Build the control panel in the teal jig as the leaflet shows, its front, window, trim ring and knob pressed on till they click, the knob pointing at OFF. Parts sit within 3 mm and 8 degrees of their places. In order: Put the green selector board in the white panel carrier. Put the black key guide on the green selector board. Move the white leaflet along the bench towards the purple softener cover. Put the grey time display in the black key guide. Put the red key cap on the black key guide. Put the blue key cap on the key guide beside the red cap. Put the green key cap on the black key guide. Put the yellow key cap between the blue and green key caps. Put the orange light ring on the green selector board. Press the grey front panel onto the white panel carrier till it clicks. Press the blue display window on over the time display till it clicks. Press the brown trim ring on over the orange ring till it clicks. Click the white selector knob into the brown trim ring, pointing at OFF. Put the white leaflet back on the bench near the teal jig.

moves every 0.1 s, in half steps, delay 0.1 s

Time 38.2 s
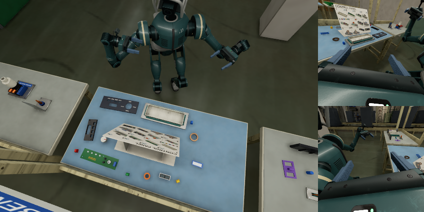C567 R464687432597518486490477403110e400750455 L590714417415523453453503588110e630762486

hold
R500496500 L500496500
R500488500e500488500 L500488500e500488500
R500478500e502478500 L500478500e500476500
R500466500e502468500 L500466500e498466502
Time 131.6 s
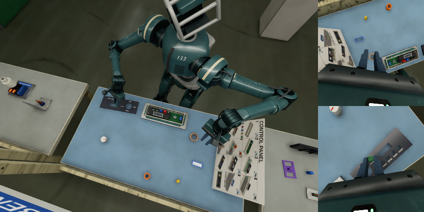C567 R415745358472592472429500570017e417702446 L550695282474594477432500573018e632659323

hold
hold
R526500498500494500500
R556500497500488500500
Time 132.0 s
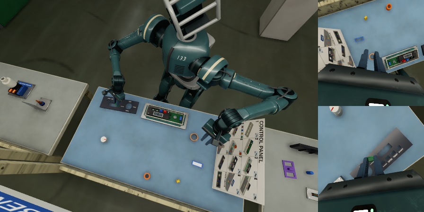C567 R415745358473592472428500570017e417702446 L550695282474594477432500573018e632659323

R586500495500482500500
R602500494500478500500
R608500493500474500500
R610500493500472500500
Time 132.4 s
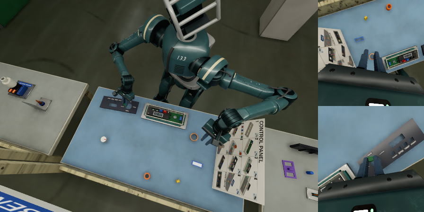C567 R434745357477592469419500559017e419705442 L550695282474594477432500573018e632659323

R610500493500472500500
R612500493500472498500
R612500493500472498500
R610502493500474500500
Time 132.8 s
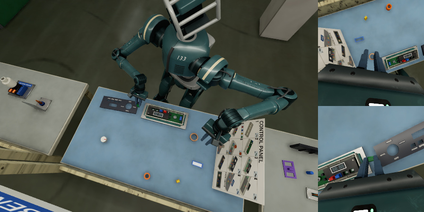C567 R458745355484592464409500541017e422710434 L550695282474594477432500573018e632659323

R606510493498480500500
R596520494498484500500e529514446
R562534496e514498463
R526540498e503498488
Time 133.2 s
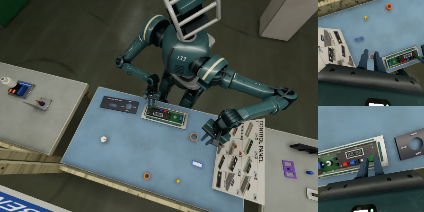C567 R477748354488592462404500529017e429715422 L550695282474594477432500573018e632659323

R506528500e502504504
hold
hold
hold
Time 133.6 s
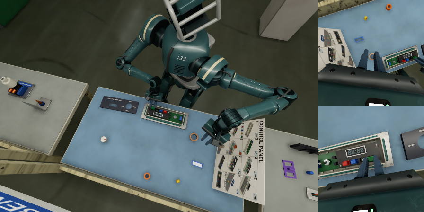C567 R480753353489592462404500528017e430715421 L550695282474594477432500573018e632658323

R500502498502498500500
R500504498506498498500
R500506496506498498500
R500510498
R500512500502500500500
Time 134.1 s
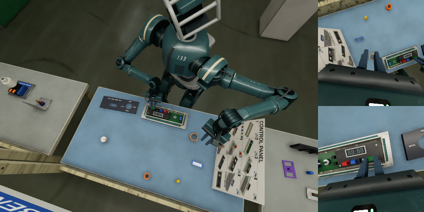C567 R480754353490593464404500527017e430714420 L550695282474594477432500573018e632658323

R500512502
R500512500
R500512500
R500512500
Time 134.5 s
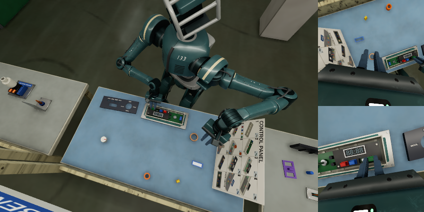C567 R480756353490593465404500527017e430715420 L550695282474594477432500573018e632658323

hold
R500506500
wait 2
R500504500
R500502500500500500510
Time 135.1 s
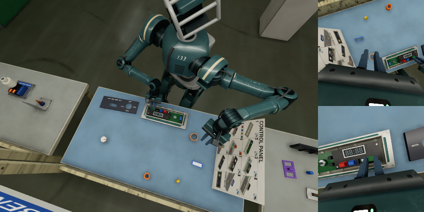C567 R480757353490593465404500527017e431715421 L550695282474594477432500573018e632658323

R500500500500500500507
hold
hold
R500496500 L498504498500500500512
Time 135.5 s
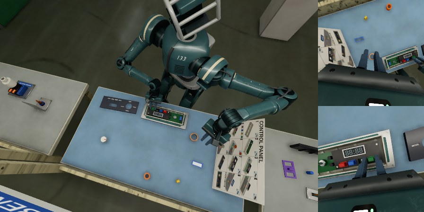C567 R480757353490593465404500527024e431716421 L550695282474594477432500573018e632659323

R498482500 L493520486500504500500
R494466502 L486540471500508500500
R477452515 L477562455500512500500
R456450535502502500500 L472576444500516500500
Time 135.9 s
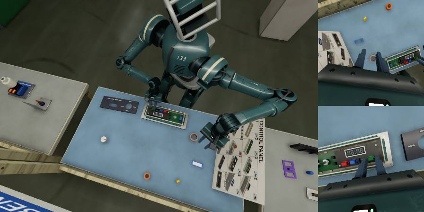C567 R479752353490593465404500527024e430714420 L548701277473594478435499576030e631658321

R433466550502504500500 L470582440498518500500
R421486559502504500500 L470582440498520500500
R416498563502504498500 L468584442498520500500
R414500563502504498500 L468584442498520500500
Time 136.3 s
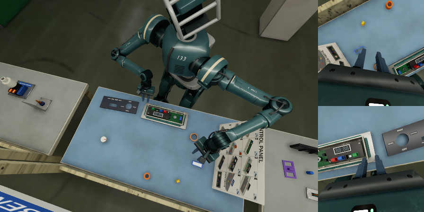C567 R465746364490593466404500529024e422708433 L542718265471594482446499584030e625661312

R414498563502504500500 L470582440498520500500
R416498565502504500500 L470582440498520502500
R416498565502504500500 L470584440498520502500
R416498563500504500500 L470582438498520500500
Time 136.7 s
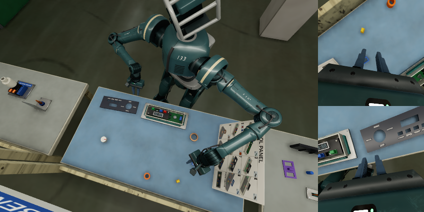C567 R450746377489594467405500531024e417699458 L536734254468594485457499590030e616667302

R414500563502504500500 L468576436498518500500
R414500565502506500500 L466566434498516500500
R416498565 L468548440500512500500
R420498561502504500500 L475526451500510500500
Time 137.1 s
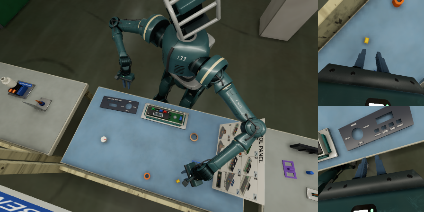C567 R430745392488594468406500535024e420686480 L528751240466593490471500596030e603676294

R433498550 L486508471
R452500537
R475500520
R492500506 L500500500
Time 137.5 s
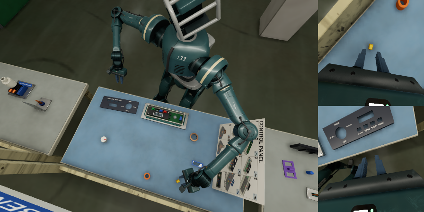C567 R417744402488594468407500536024e425676491 L526754235466593491474500597030e596681291

R500500500500502500500
hold
hold
hold
hold
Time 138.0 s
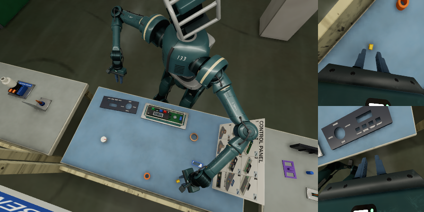C567 R417744402487594468407500537024e425676492 L526754235466593491474500596030e596681291

hold
R500502500
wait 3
L494516498500498502491
L488534497498496502500e484508493
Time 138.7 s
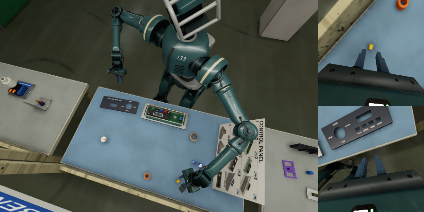C567 R417745402487594468407500537024e425676492 L526754235466593491474500596030e596681291

R500500498 L486542495498496500500
L486536493500496500500
L490532497
L492526498
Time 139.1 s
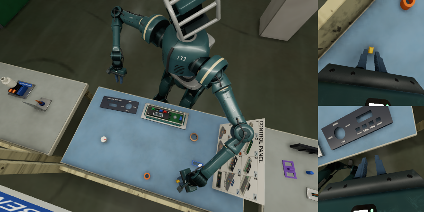C567 R417745402487594468407500537024e425676491 L523761234465593489471500596021e592683290

L494516498
L496508498
hold
hold
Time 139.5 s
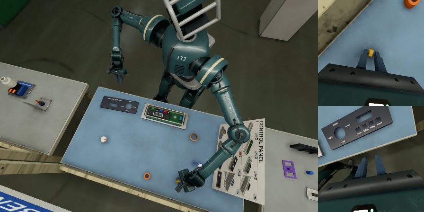C567 R417745402487594468407500537024e425676491 L522765233465593490471500596021e589685289

L500500500500500500486
hold
L500502500
hold
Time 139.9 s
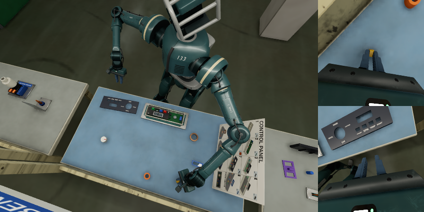C567 R417745402487594468407500537024e425676491 L522765233465593490471500596012e589685289

hold
L500502500500500500496
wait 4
L500478500
L498450502500502500500
L497420510498506500500
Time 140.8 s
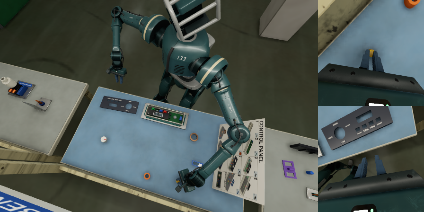C567 R417745402487594468407500537024e425676491 L522764234465593490471500596011e590685289

L492410529500510500500
L484432559500512500500
L473464588500514500500
L468488604500514500500
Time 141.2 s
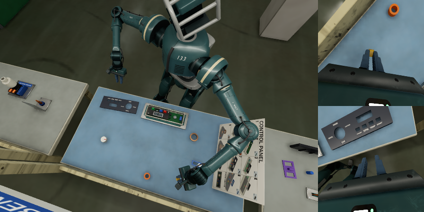C567 R417745402487594468407500537024e425676491 L520748240465593491477501597011e596678291

L467498608502516500500
L469502610502516500500
L469502610502516500500
L469500608500516500500
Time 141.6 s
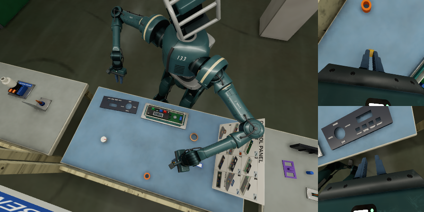C567 R417745402487594468407500537024e425676491 L514746259464593494486501599011e601677293

L469502608500516500500
L469502610502516500500
L469502608502516500500e479510491
L467500608500516500500e473512488
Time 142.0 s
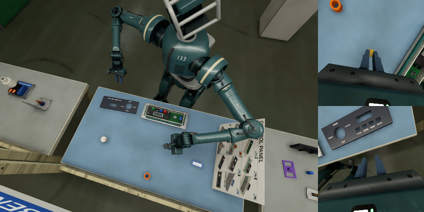C567 R417745402487594468407500537024e425676491 L507746285464593499499501600011e600678293

L467500608500516500500e463514484
L469500610502516500500e455522485
L469500608502516500500
L469502608500516500500
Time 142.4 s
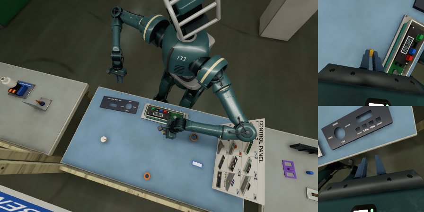C567 R417745402487594468407500537024e425676491 L501746309464593503510500599011e593681290

L469502608500514500500
L469500610500514500500
L469502608502514500500
L470512604502512500500
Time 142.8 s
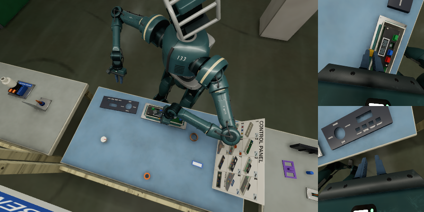C567 R417745402487594468407500537024e425676491 L494746332464593507521501598011e577690288

L474524594500508500500e411548516
L482536563
L492542529
L498530506
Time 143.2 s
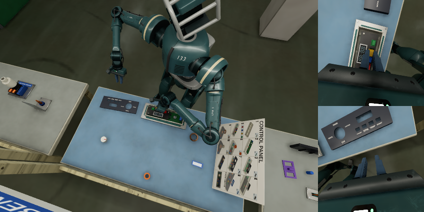C567 R417745402487594468407500537024e425676491 L489750351465593509527501596011e560700290

hold
hold
hold
L502500498
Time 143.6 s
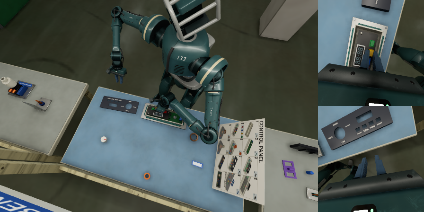C567 R417745402487594468407500537024e425676491 L489754351465593510527500596011e560702291

L502500498500502500500
L502502498
L500508498
L500512498
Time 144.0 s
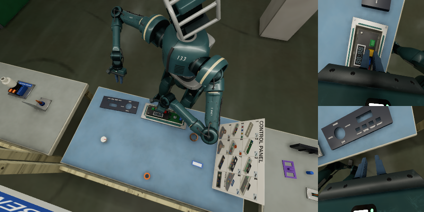C567 R417745402487594468407500537024e425676491 L489754351465593510528500596011e561702291

L500512500
L500510500
L500512500
L500512500
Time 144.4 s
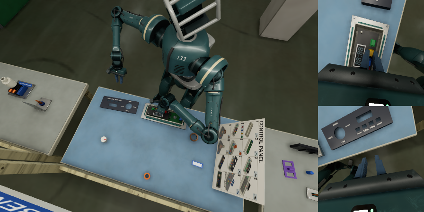C567 R417745402487594468407500537024e425676491 L489757351465593510528500596011e561702292

L500508500
hold
hold
L500500500500500500510
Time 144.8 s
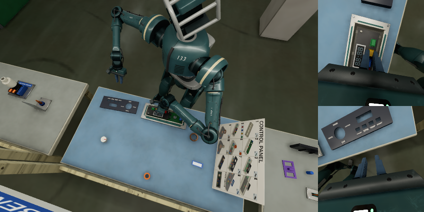C567 R417745402487594468407500537024e425676491 L489758351465593510528500596011e561703292

L500500500500500500507
hold
L500486498
L500466494500500500540
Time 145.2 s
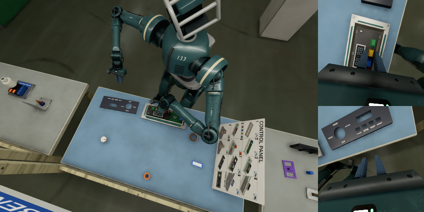C567 R417745402487594468407500537024e425676491 L489758351465593510528500596018e561703292

L496460466500494500500
L492464434500488500500
L490476408500482500500
L487490395500476500500e547462485
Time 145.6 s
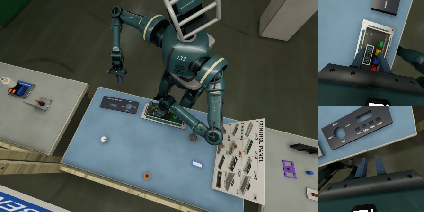C567 R417745402487594468407500537024e425676491 L488751342464593508522500597044e564698290

L487498389500472500500e542470491
L487500389500472502500e536472494
L489500390500472502500
L487498389500470502500
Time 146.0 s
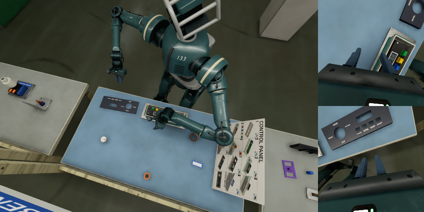C567 R417745402487594468407500537024e425676491 L485750321463593502505500600058e573691287

L487498391500470500500
L489500390500470500500
L489500390498470500500
L489498388498468502500
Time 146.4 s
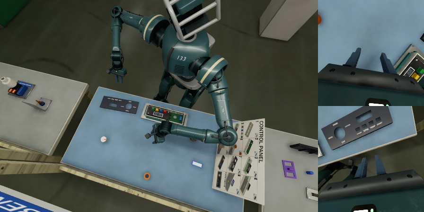C567 R417745402487594468407500537024e425676491 L483750298464593494484499599058e576689287

L489498390500470502500
L489498390500470500500
L489500390498470500500
L489502390498472500500
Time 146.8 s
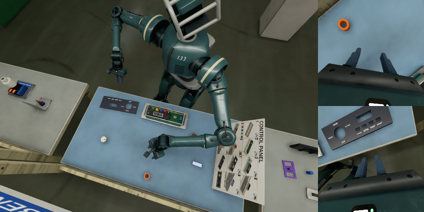C567 R417744402487594468407500537024e425676491 L480750272466593485459500591058e574688287

L489508392500474502500
L490518396500474502500
L491526414498478500500
L494528440498484500500
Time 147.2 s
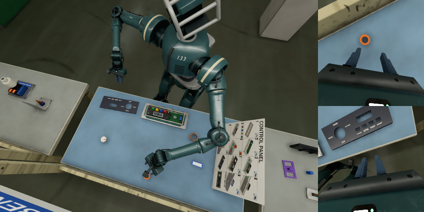C567 R417744402487594468407500537024e425676491 L478752252468593480444499583058e566689286

L496520468498492500500
L499510488
hold
hold
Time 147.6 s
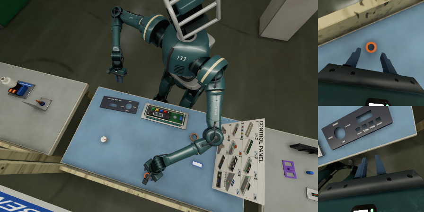C567 R417745402487594468407500537024e425676491 L477756243470592477438500579058e560691287

L494518496500500500491
L490534493
L485542491
L487540489
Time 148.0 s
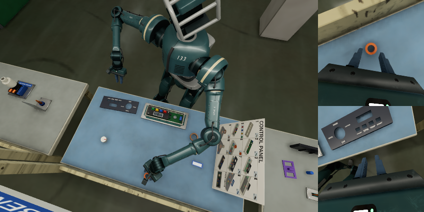C567 R417745402487594468407500537024e425676491 L475761242470593477438500579049e558693288

L490534493
L494524494
L496512496
L496506498
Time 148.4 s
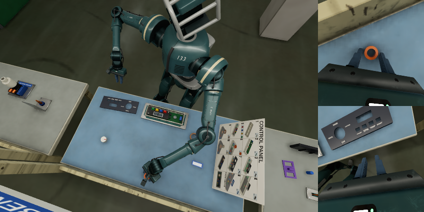C567 R417745402487594468407500537024e425676491 L473767241470593477438500579049e553696290

L498504498500498500500
hold
hold
L500498500500500500482
hold
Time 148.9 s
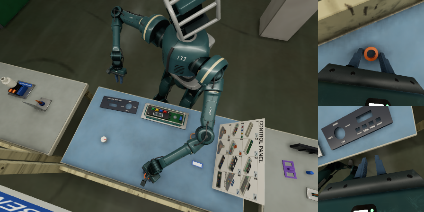C567 R417745402487594468407500537024e425676491 L473768240470593476438500578049e552696290

L500500500
hold
hold
hold
L500480500
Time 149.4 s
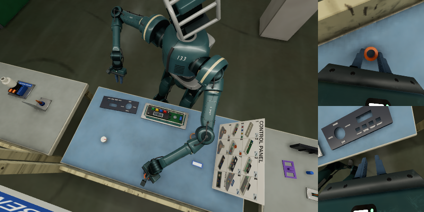C567 R417745402487594468407500537024e425676491 L473768240470592476438500578038e552696290

L502454500500504500500
L504426506498512500500
L511416519500522500500
L529430542500528500500e565464484
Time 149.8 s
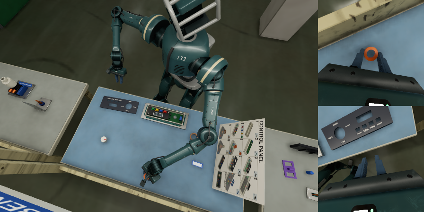C567 R417745402487594468407500537024e425676491 L473759241469592477441500581038e555693288

L546458565500530500500
L559482580500532500500
L561494586502532500500
L561500586502530500500
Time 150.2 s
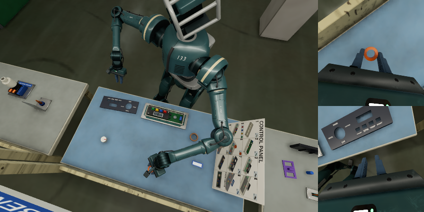C567 R417745402487594468407500537024e425676491 L480749251465592482456501590038e572687286

L559500582502528498500
L550502569502522498500
L535502550502516500500
R500500500 L518502527
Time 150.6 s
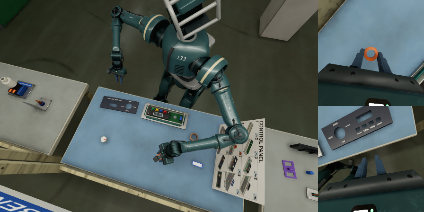C567 R417745402487594468407500537024e425676491 L494748269463592491478501597038e587684288

L506500508500504500500
hold
L500502500
hold
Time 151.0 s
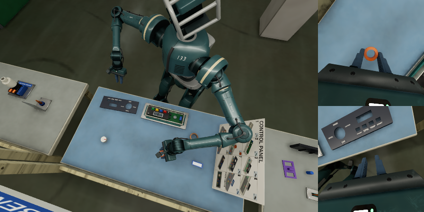C567 R417745402487594468407500537024e425676491 L497748273463592493482500598038e590683289

B500497503
B499492507
B498485513
B498479518
B497475522
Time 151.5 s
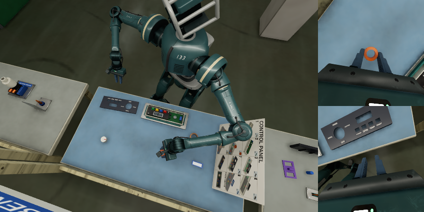C567 R415744402488594468406500535024e422676492 L498748274463592492480500598038e591683293

B497471525
B497467528
B497465531
B496464532
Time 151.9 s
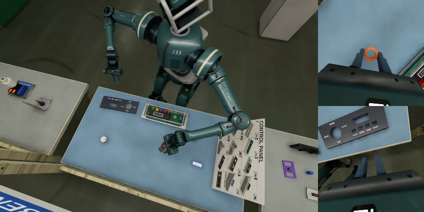C567 R409744403490594467404500528024e409676493 L500748282463592489473500596038e592683307

B496463532
B497464531
B497466530
B497469528
